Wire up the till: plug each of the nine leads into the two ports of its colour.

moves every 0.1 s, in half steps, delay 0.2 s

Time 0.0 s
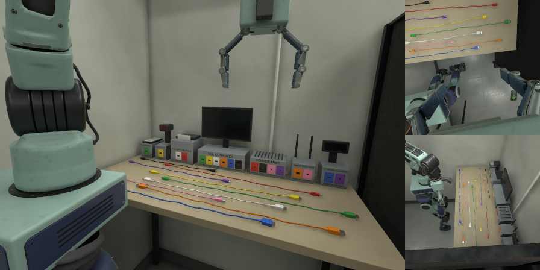C511 R534497367501600500597499475138e458426322

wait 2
R498496505501500497500
R498488514503500496500
R494480525504500494500
R492474535505500491500e481492507
R488468544506502488500e475492508
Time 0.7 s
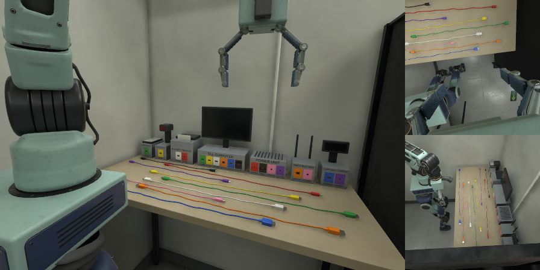C511 R533496368502600501597498475138e456425323

R483464553507500488500e471490514
R479464561507500488500e468488520
R475464572507500488500e466486526
R472468580507500488500e464486531
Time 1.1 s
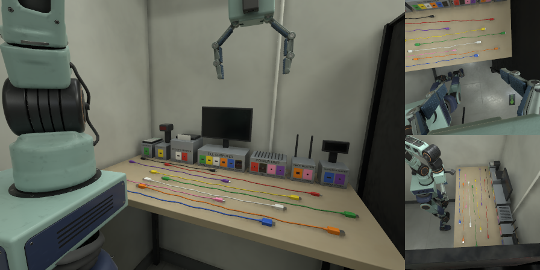C511 R531489377510599505596491474138e451423325

R465474588507498488500e464488535
R462482592508498489500e466490536
R458492596507498492500e469490542
R452504599506498495500e473492546
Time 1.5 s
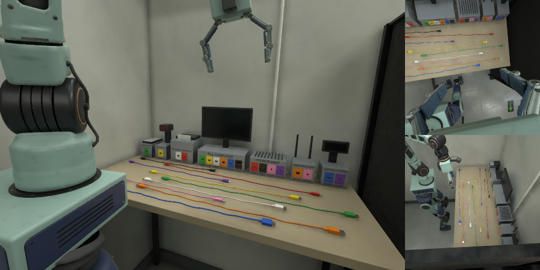C511 R524483395520598510595483474138e443420332

R450516600505498497500e479496548
R450526598506496499500e484498550
R448536594505496502500e489498550
R447546588504498505500
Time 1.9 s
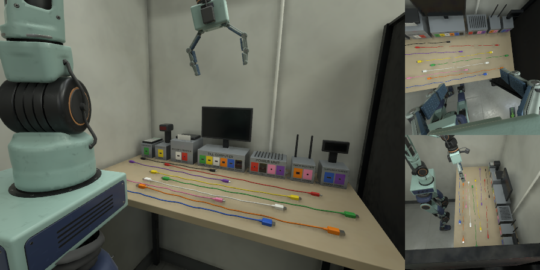C511 R514483416524596514595480474138e437419342

R446552582504498509500
R447552574505498511500
R450552566505500511500e509504538
R452550557503500512500e513506531
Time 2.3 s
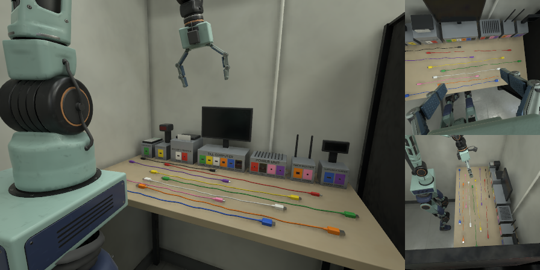C511 R503493435521596517596484475138e436419353

R455552549503500512500e517506530
R458544542503500512500e513504523
R465534533503500512500e511504519
R474526524503500507500e509504514
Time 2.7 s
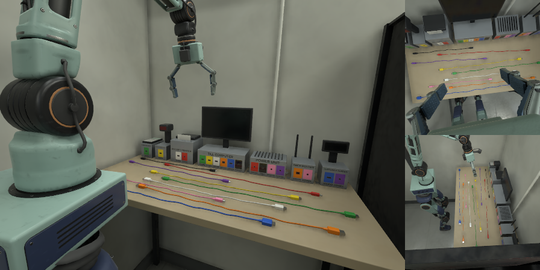C511 R493504448513597519597492475138e438420361

R479520517503502505500e506504508
R487512511e505502506
R495506504501500502500
hold
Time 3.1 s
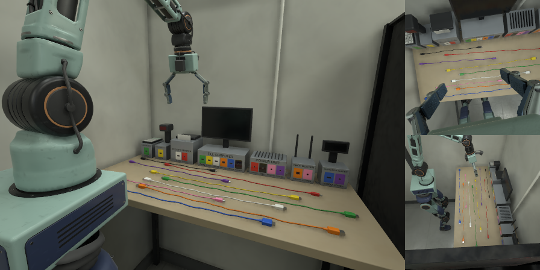C511 R486510454507598521597499474138e440421364

hold
hold
B500498499
B500493496
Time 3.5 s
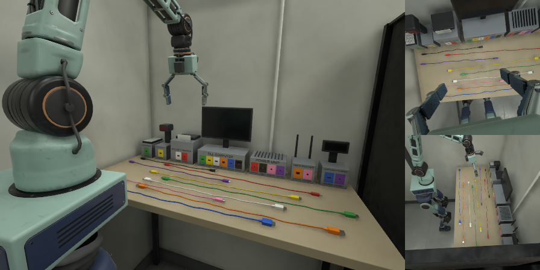C511 R486511454506598521597500474138e441421365

B500487493
B500480490
B499474487
B499470484
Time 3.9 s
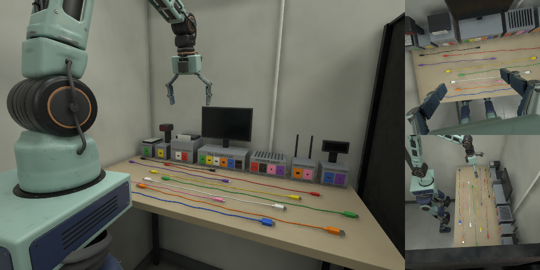C511 R491511453507598521596499473138e444421364

B499468482
B499466482
B499466482
B499467483
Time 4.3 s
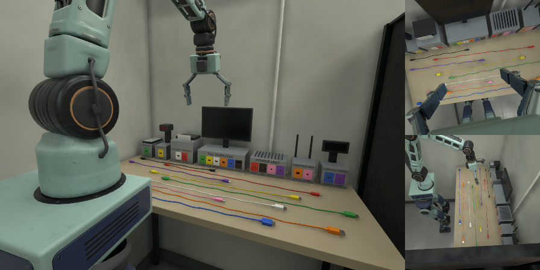C511 R509511446507598521595500468138e457421360

B499470484
B499475487
B500480489
B500486492
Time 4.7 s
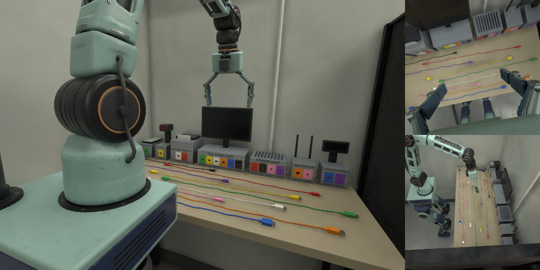C511 R528511437508598520593500463138e472421354

B500492496
R498500501500500500500
hold
hold
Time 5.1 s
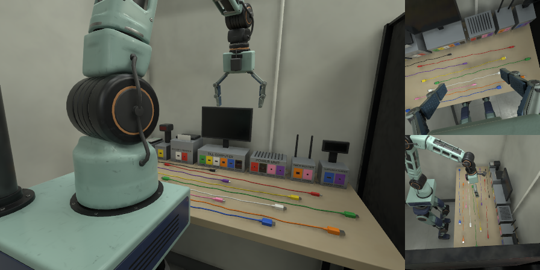C511 R535511434509598520592500462138e478421351

hold
hold
R500504500
R500512500e500512500
R500524500e500526500
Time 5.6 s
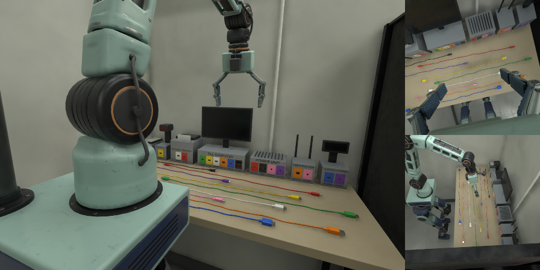C511 R535511434509598520592500462138e478421351

R500536500e500538500
R500546500e501542502
R500554500e501544502
R500548500e500542500
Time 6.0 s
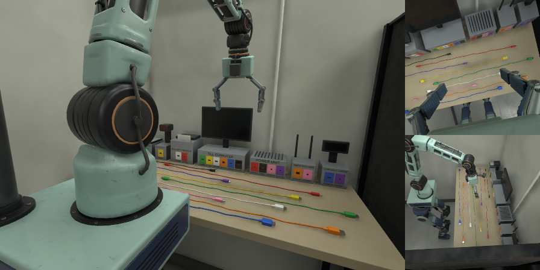C511 R535515434509598520592500462138e478425351

R500540500e500540500
R500540500e500540500
R500540500e500540500
R500542500e500540500
